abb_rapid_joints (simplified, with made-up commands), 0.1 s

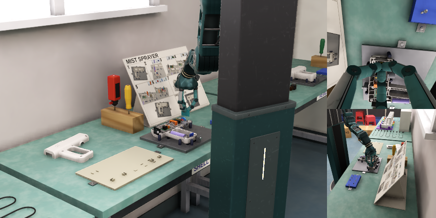R joints 27 13 73 18 -51 151, 481 -169 87, -1 1 -100, -100 8 1, 2, tips 0 -8 151, 8 5 151, -10 6 151. Torso joints 820. Base. Camera -1048 878 674, 81 -50 -30, -52 -85 0
MoveAbsJ [26.6,13.2,73.2,18.3,-50.6,151.4], v10, fine, tool0;
g_MoveTo 2.4;
Set_thumb [0.0,-8.3,151.2];
Set_index [7.9,4.5,151.0];
Set_middle [-9.6,5.5,151.4];
Set_torso [819.9];
Set_base [0.0,0.0,0.0];

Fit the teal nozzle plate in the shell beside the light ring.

MoveAbsJ [25.6,13.1,71.5,14.2,-47.2,158.4], v200, fine, tool0;
g_MoveTo 0.0;
Set_thumb [-1.0,-3.4,149.2];
Set_index [0.7,3.4,147.8];
Set_middle [0.4,-1.4,145.4];
Set_base [-0.1,0.0,0.0];
